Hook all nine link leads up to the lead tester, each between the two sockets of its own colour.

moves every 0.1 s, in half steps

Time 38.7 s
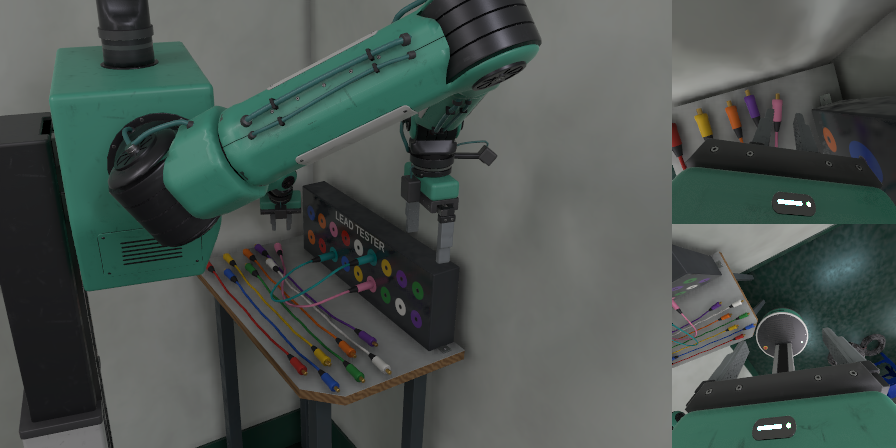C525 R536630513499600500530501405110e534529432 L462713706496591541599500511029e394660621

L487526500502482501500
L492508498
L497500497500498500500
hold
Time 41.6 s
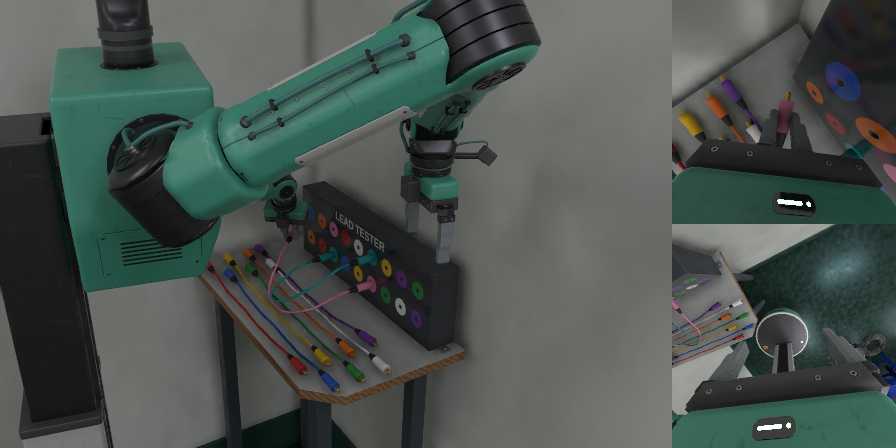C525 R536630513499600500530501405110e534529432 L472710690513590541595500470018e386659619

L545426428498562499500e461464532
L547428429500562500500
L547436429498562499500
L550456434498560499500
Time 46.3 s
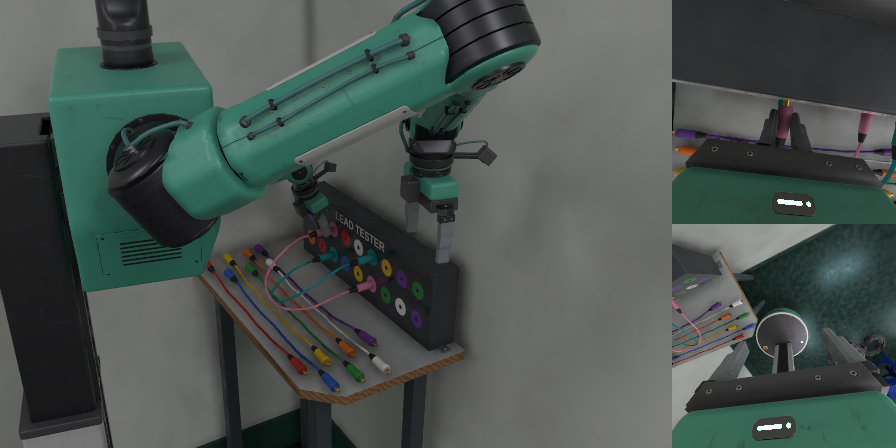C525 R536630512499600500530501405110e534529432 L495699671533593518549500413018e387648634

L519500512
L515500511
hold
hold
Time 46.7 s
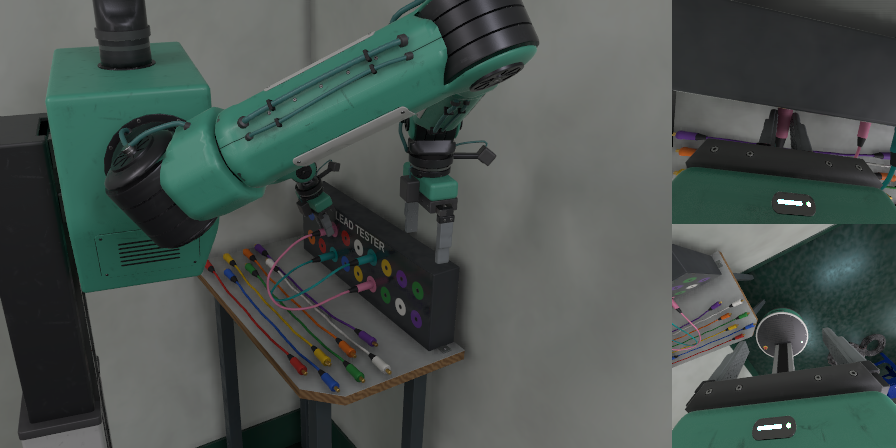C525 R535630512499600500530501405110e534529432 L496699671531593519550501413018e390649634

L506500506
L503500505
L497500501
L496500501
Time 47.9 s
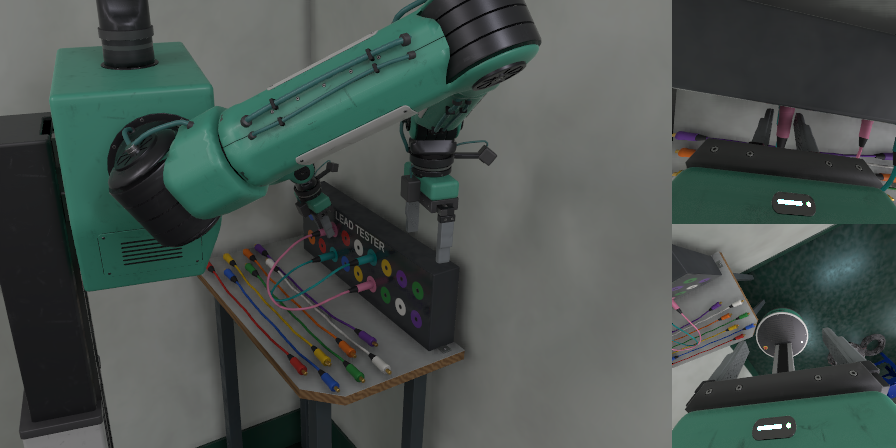C525 R536630513499600500530500405110e534529432 L495699672532593519550500413030e388649634

L497494497
L493478496
L486458491
L481438475500506500500
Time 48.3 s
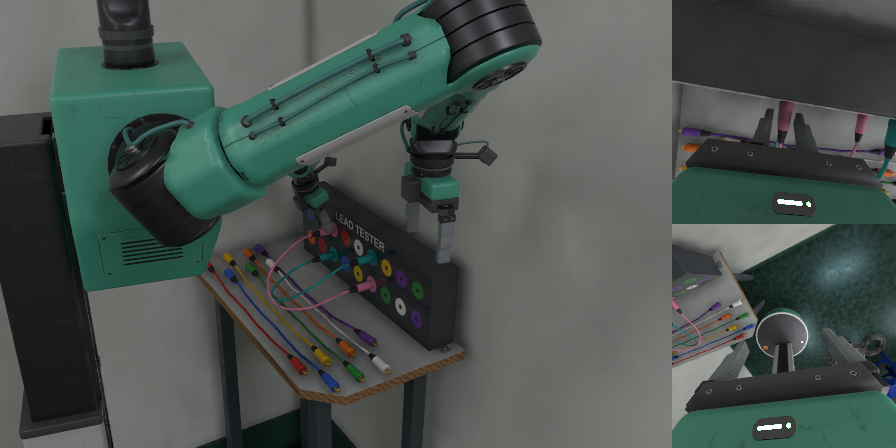C525 R536630513499600500530501405110e534529432 L494695671532593519550501413030e386647634

L480430450501514503500
L492450412503530503500
L506478378503544505500
L514498362502550507500
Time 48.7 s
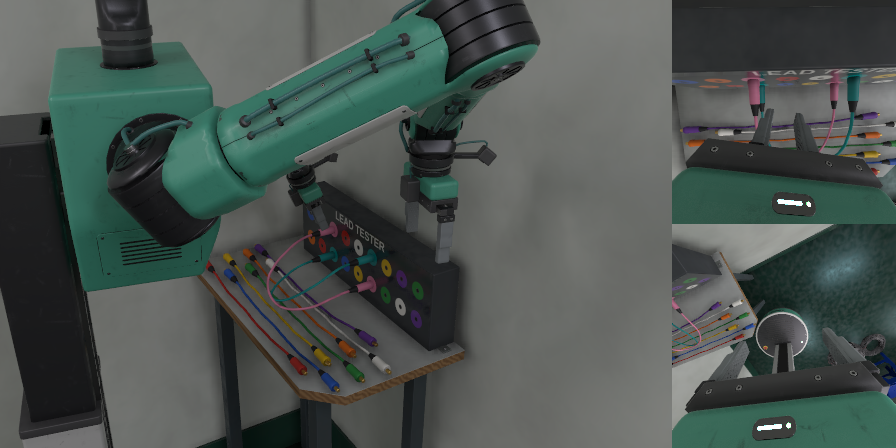C525 R536630513499600500530500405110e534529432 L493685651533593513527504404030e381643637

L517504359505550506500
L517508359505550506500
L516510361502552507500
L525522365502554507500
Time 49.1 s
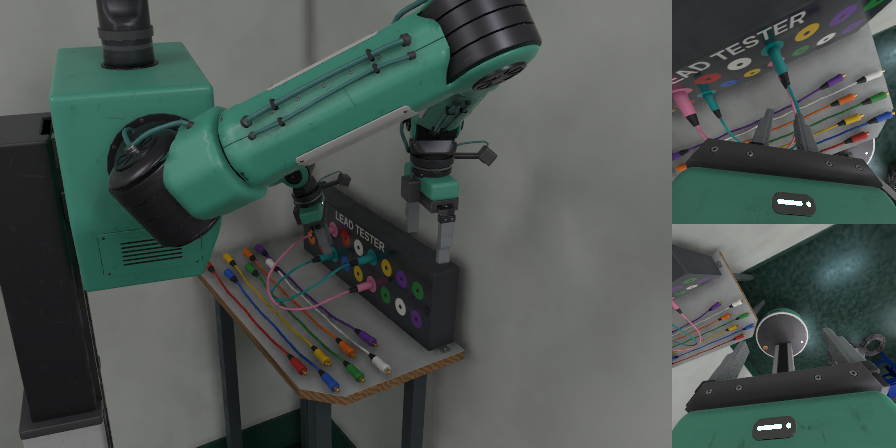C525 R536630513499600500530500405110e534529432 L497688622532595504490507401030e387645636

L535540375503556505500
L549566396505558506500e576544471
L560584420504560508500e583542467
L564594434504558508500
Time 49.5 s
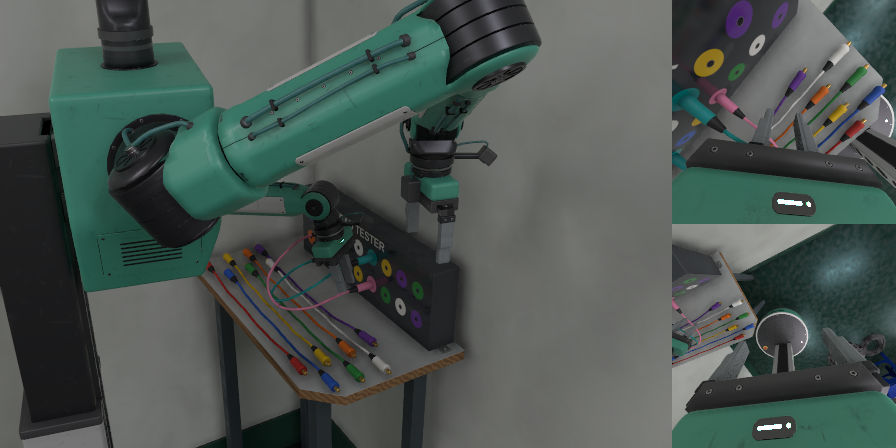C525 R536630513499600500530500405110e534529432 L506701603527596495454509412030e402654631

L559590445503552505500
L544568461503538503500
L529542475501526503500
L512518487
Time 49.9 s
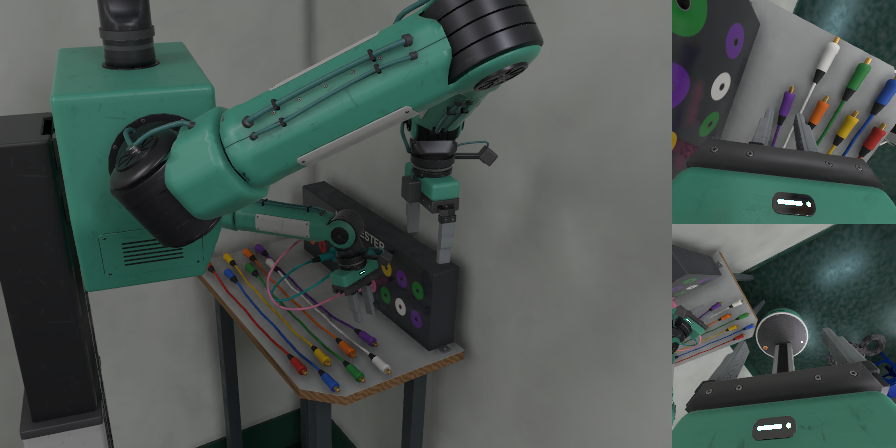C525 R536631513499600500530501405110e534529432 L517716594521597490428508431030e415658626

hold
L498498499
hold
hold
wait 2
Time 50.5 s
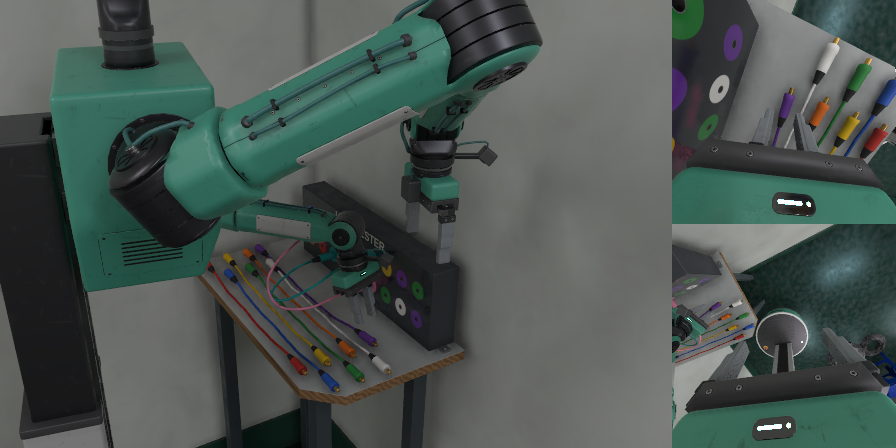C525 R536630513499600500530501405110e534529432 L517717594521597490429508431030e416658626

L497498501
hold
hold
hold
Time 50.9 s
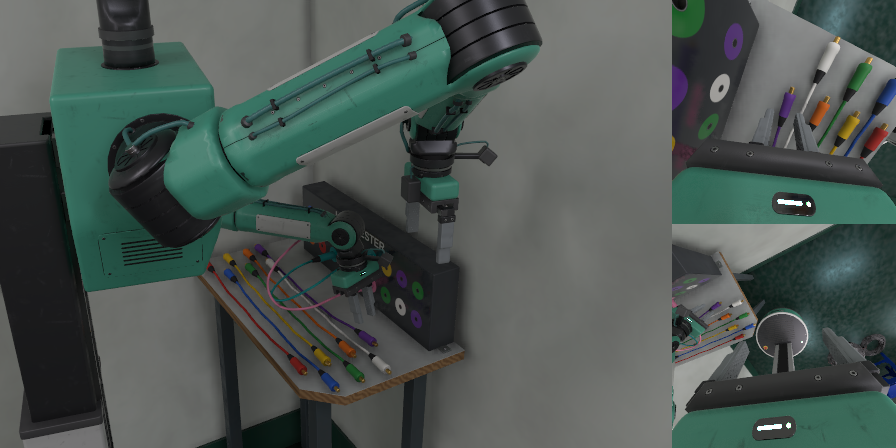C525 R536630513499600500530501405110e534529432 L517717594521597490429508430030e416658626

L499518497
L499538497
L498550499
L498550499501500498500
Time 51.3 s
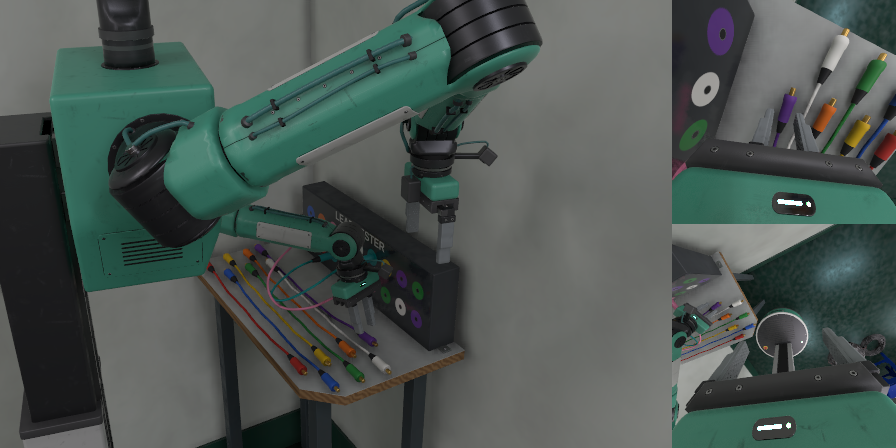C525 R536630513499600500530501405110e534529432 L517725594521597490429508430030e416659624

L498542499
L498528499
L498512499
hold
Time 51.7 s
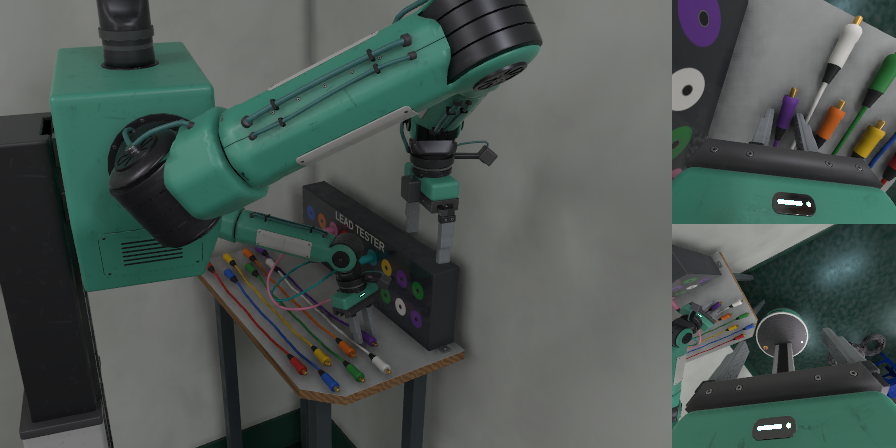C525 R536630513499600500530501405110e534529432 L517730595522597490429509430030e416661622

hold
L499498497500500500470
hold
hold
hold
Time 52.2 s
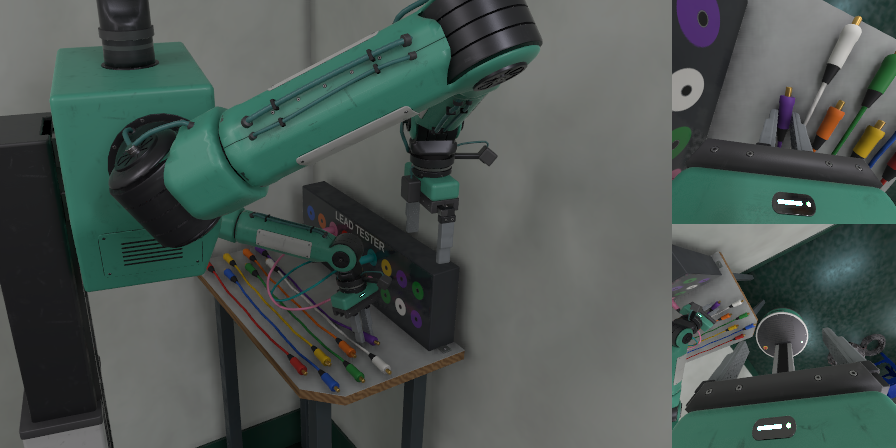C525 R536630513499600500530501405110e534529432 L517730594522597490429508431018e416661622

hold
hold
L502484488500492500500
L507472479500480500500
L514466475498462499500
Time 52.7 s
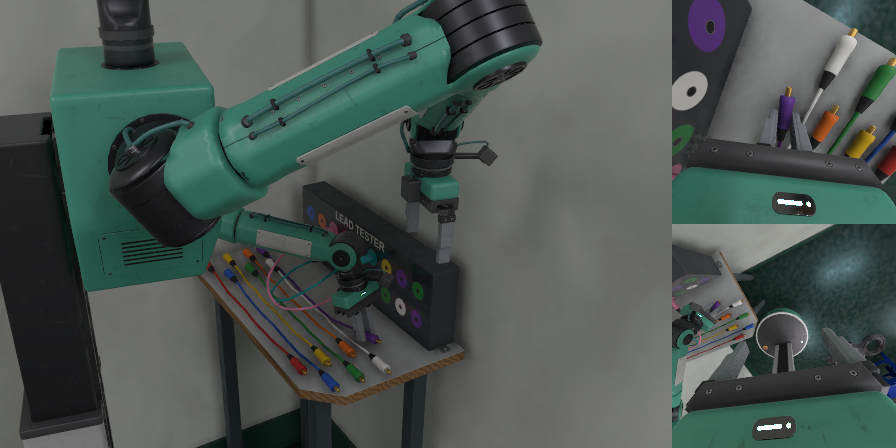C525 R536630513499600500530501405110e534529432 L518728592522597491433508426018e416661621

L521468479496448501500
L526472483496440501500
L527478487497436501500
L526482489497436501500
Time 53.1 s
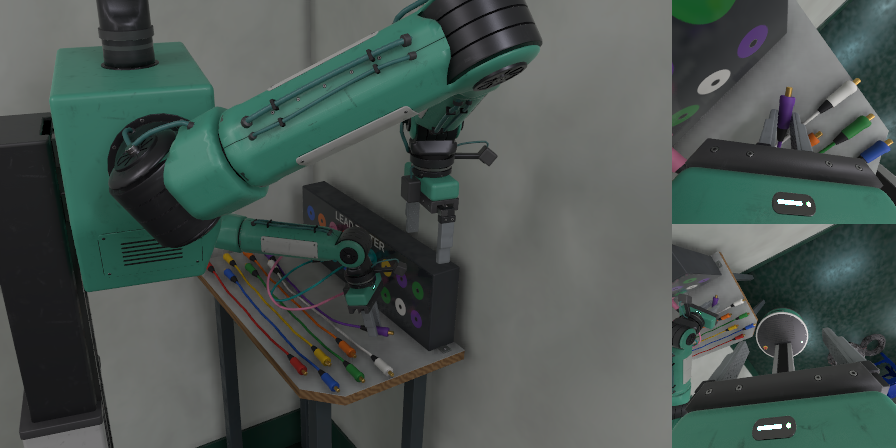C525 R536630513499600500530501405110e534529432 L523722589524597498470506405018e419667611

L526484491496436501500
L528486492496438499500
L528488492497438501500
L526488491497438501500
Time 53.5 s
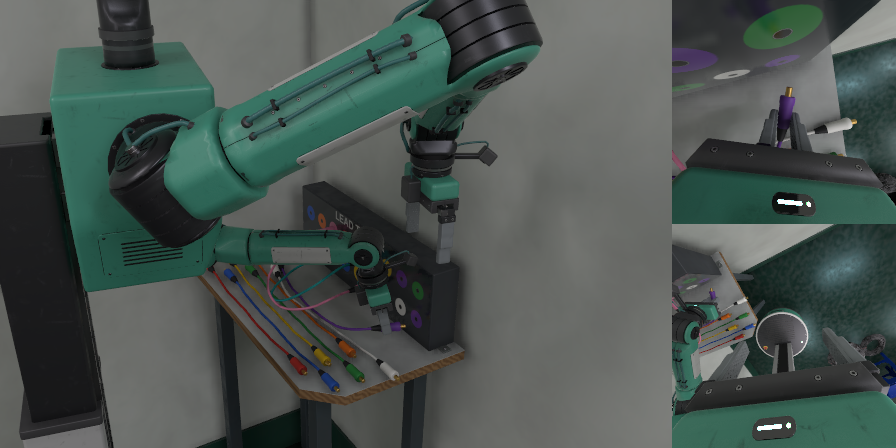C525 R536630513499600500530501405110e534529432 L530719587523597506516502401018e425671599

L526490491496442499500
L519492493498454499500
L512494495500470500500
L505496497500486500500
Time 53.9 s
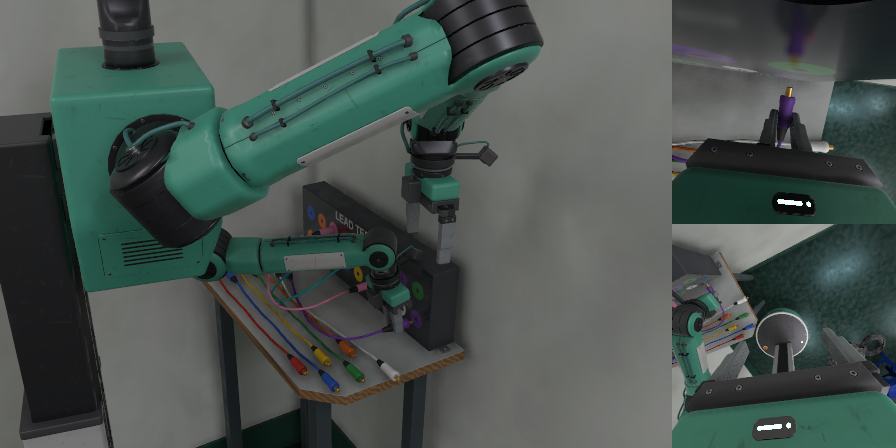C525 R536631512499600500530501405110e534529432 L534718586520597511548501412018e430673590

hold
hold
hold
hold
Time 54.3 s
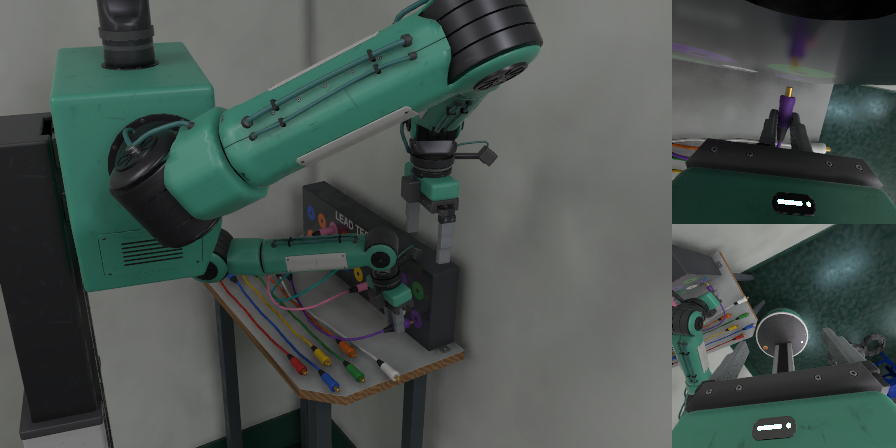C525 R536630513499600500530501405110e534529432 L534718586520597512549500413018e431673589

L501498503
L504498508
L509498511498498499500
L513500512
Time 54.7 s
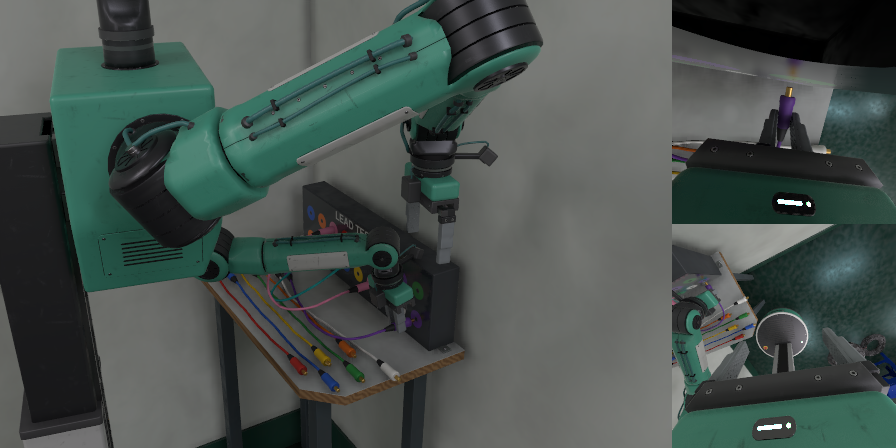C525 R536630512499600500530501405110e534529432 L535718587520597511549500413018e432672590

L517498514
L521498513
L528496517
L533498521
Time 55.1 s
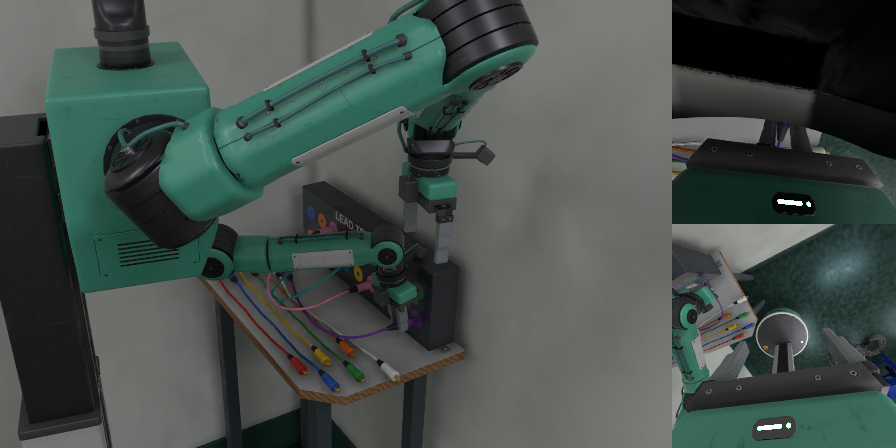C525 R535630512499600501530501405110e534529432 L537718588517598510550500413018e435672590

L533498521
hold
hold
L526494517
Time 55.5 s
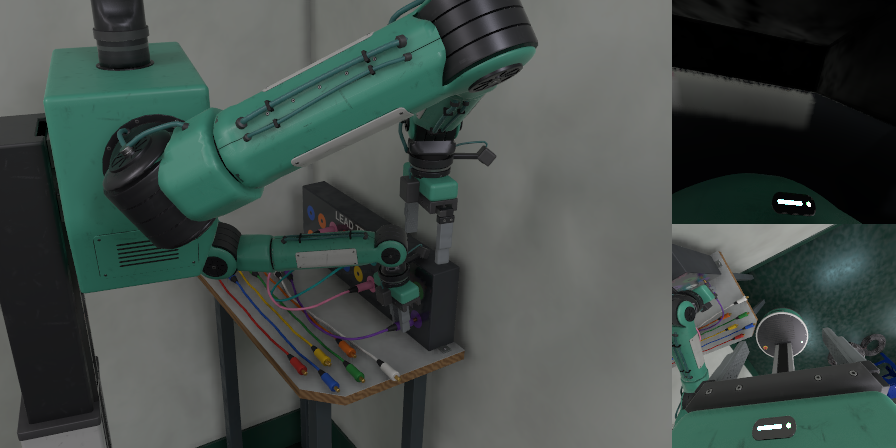C525 R535630512499600500530501405110e534529432 L538718589516598509550500413019e436671590

hold
hold
L521494513505500491500
L516494509
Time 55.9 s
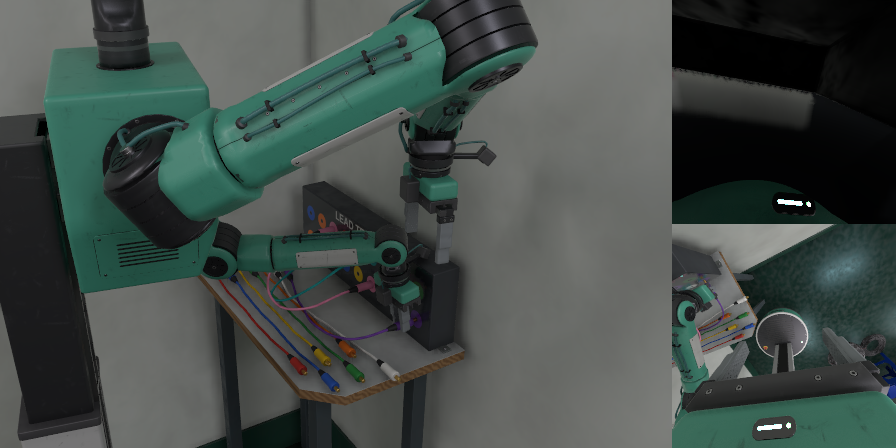C525 R535630512499600500530501405110e534529432 L538719589516598509550500413018e437671590

L503494503
L492492498
L487492494
L482496490
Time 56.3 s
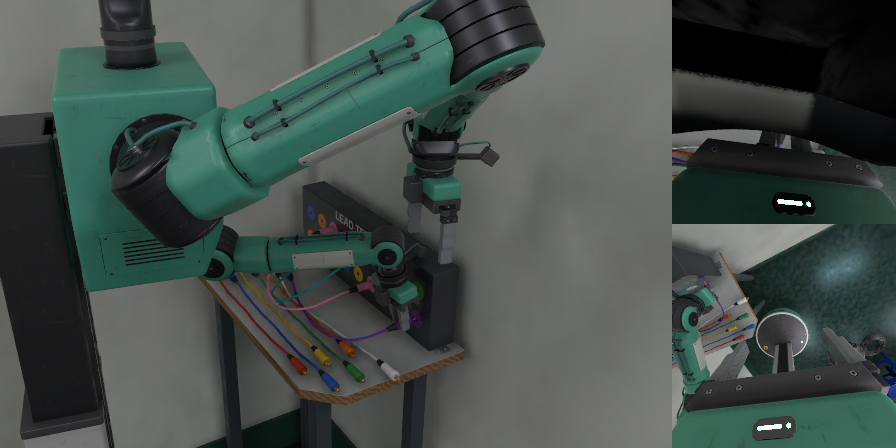C525 R537631513499600500530501405110e534529432 L538718589519598511550500413018e433672590

hold
hold
L498498499
hold
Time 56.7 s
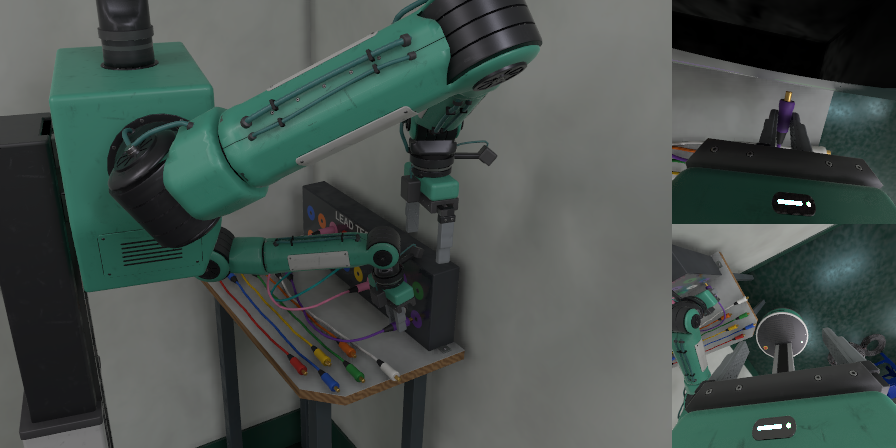C525 R536630512499600500530501405110e534529432 L536718588519597511550500413018e432672589

hold
L496498499505500504500
L492500498512500508500
L490500497522500515500
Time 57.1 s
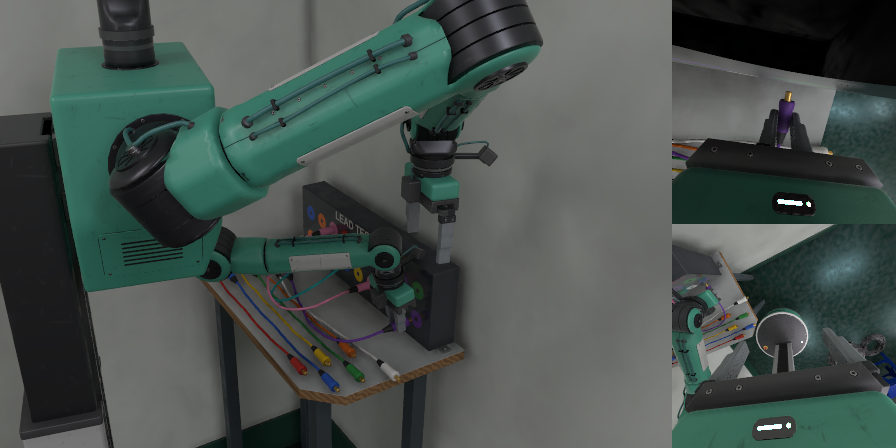C525 R536630513499600500530501405110e534529432 L535718588517597515550505413018e433672589

L491500495528498519500
L491498495531498520500
L490498497531498520500
L492498498531500522500
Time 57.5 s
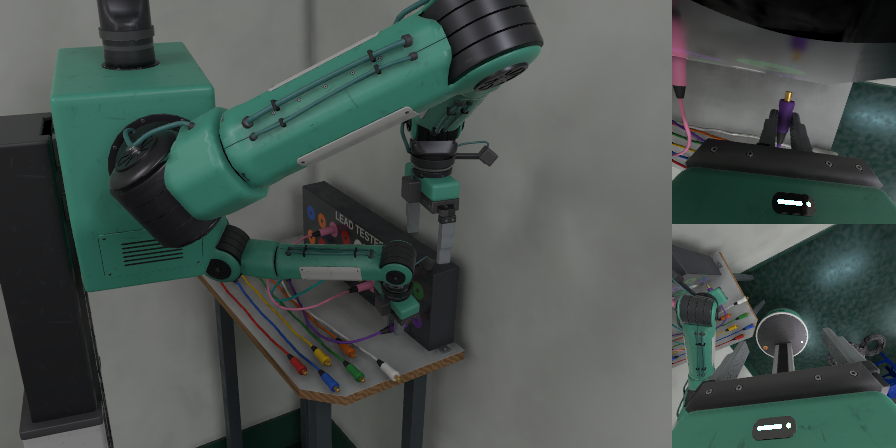C525 R536631512499600500530501405110e534529432 L533719587502593536548531418018e440671586

L496498499531500522500
L499496502531498520500
L503496503531498520500
L505496504531500520500
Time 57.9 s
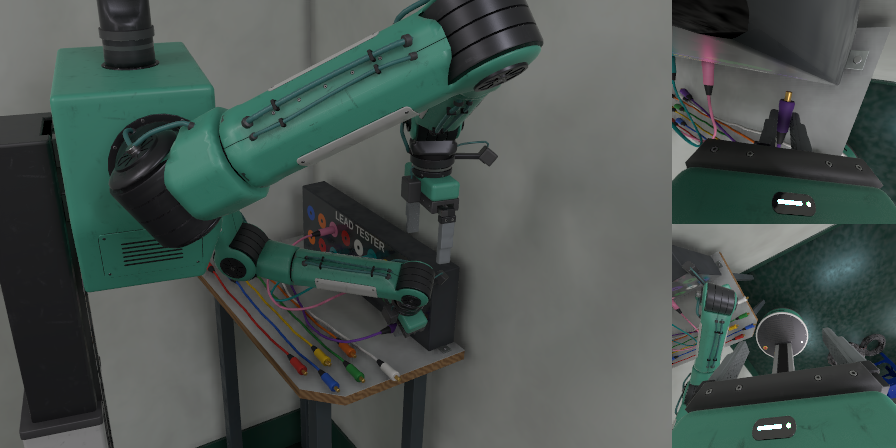C525 R536630512499600500530501405110e534529432 L534718587488582556542556429018e451668582

L505494504529500520500
L503494503522498515500
L501496503515498511500
L499498502509500505500
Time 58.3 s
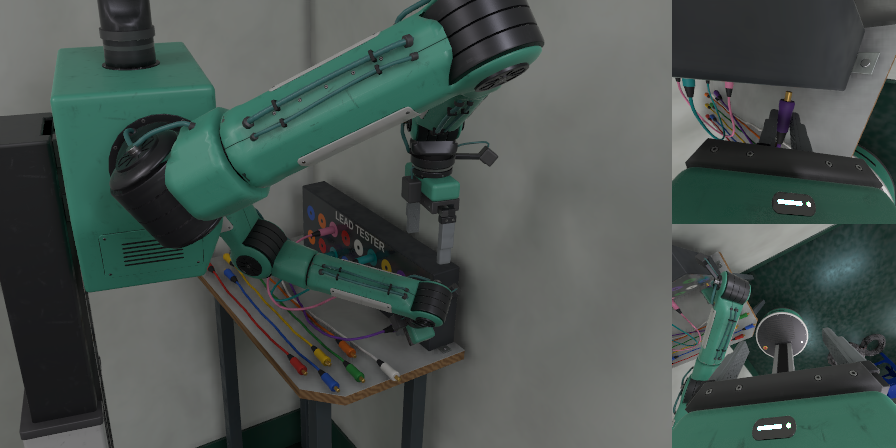C525 R536631512499600500530501405110e534529432 L535718588479569569535571439018e459664578

hold
L498498499500500500500
hold
hold
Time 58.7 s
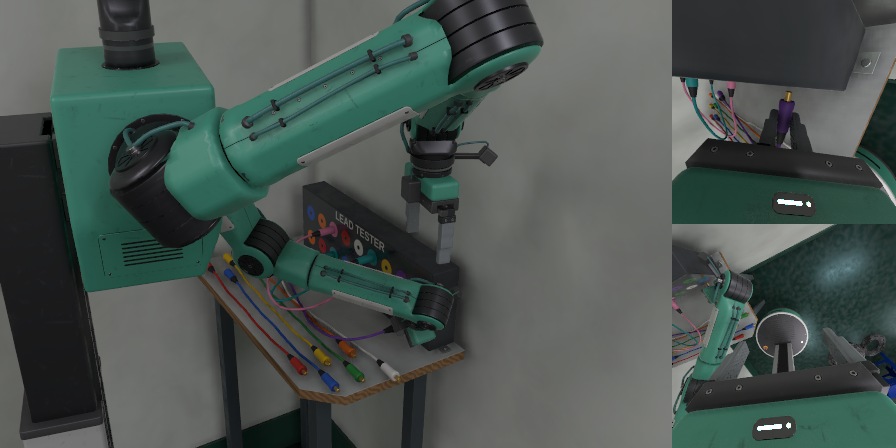C525 R536630512499600500530501405110e534529432 L535718588478567571534573441018e460664577

L501496504
L502494507
L507496511
L513496512
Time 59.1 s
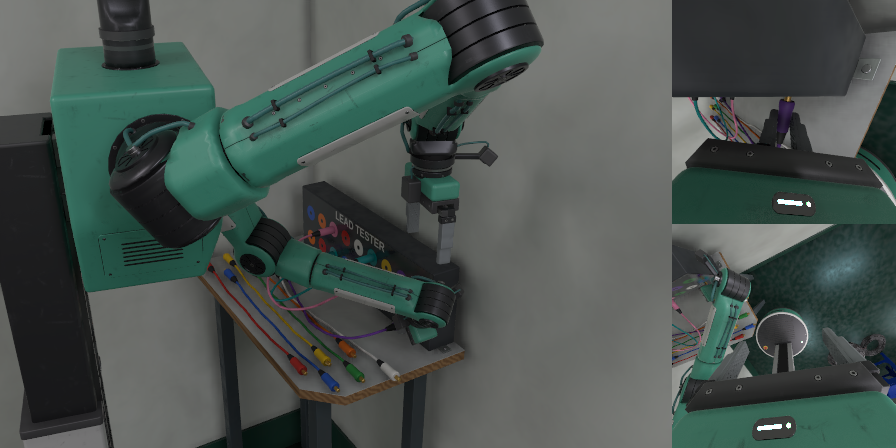C525 R536630512499600500530501405110e534529432 L536717589478567571534573441018e461663578

L517496514
L519498512
L521498515
L519498514
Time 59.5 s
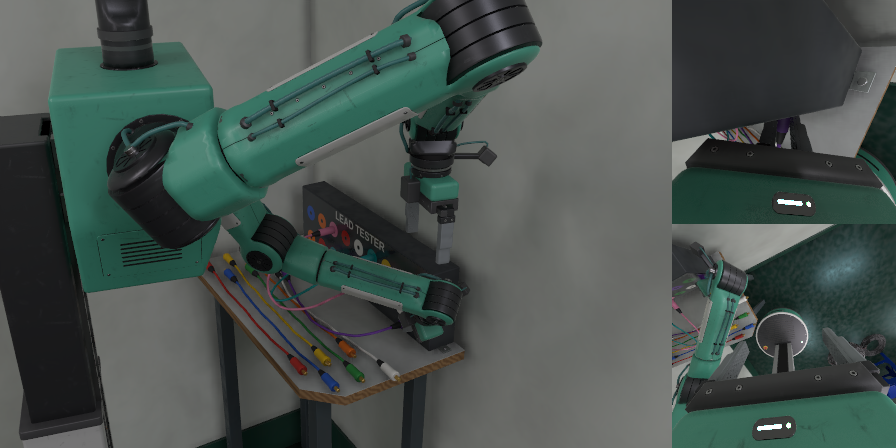C525 R536630512499600500530501405110e534529432 L539717591476567570534573441018e464661577

L517498514
hold
hold
L508498509
L503498505
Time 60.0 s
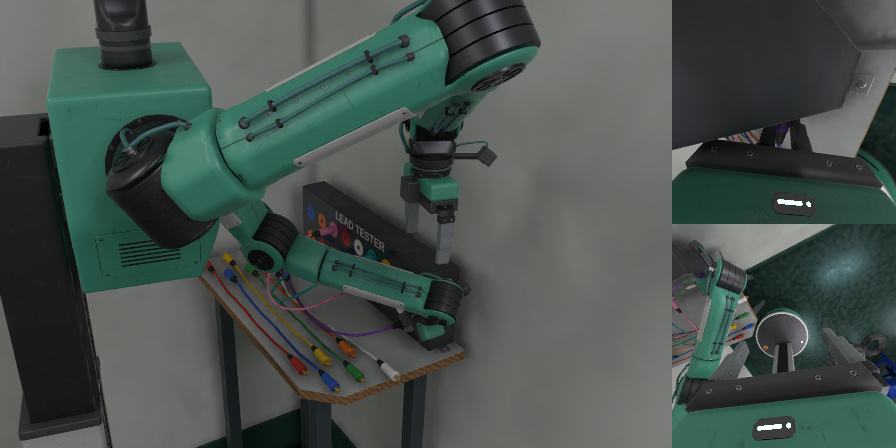C525 R536630512499600500530501405110e534529432 L540717591476567570534573441018e465660577

L499498504
L496498501
hold
hold
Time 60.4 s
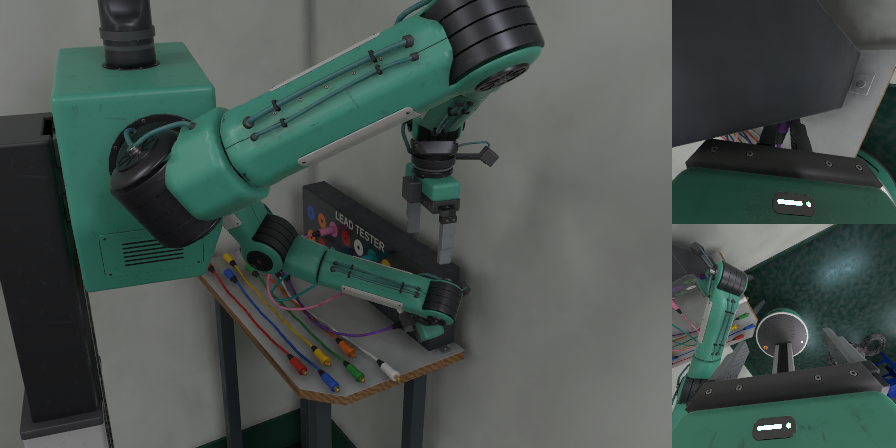C525 R536631512499600500530501405110e534529432 L540717591477567570534573441018e464661578

hold
L496498501500500500512
hold
hold
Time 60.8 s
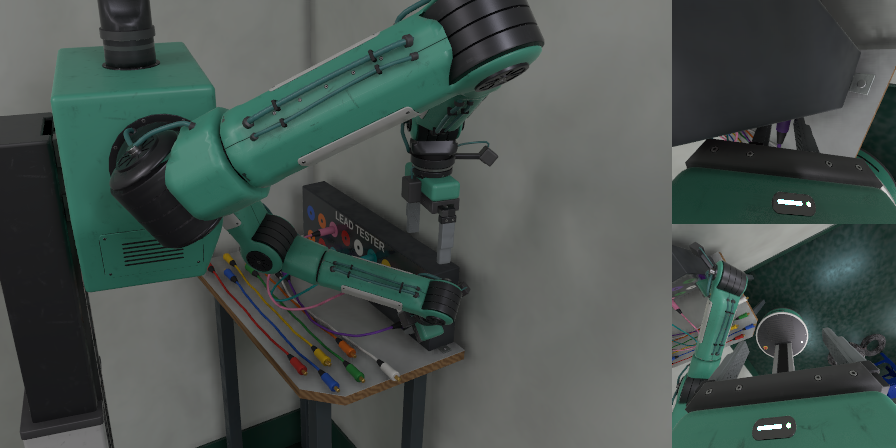C525 R536630512499600500530501405110e534529432 L540717591477567570534573441030e464661578

hold
L502490492
L511474478500498500500
L519460460496506499500
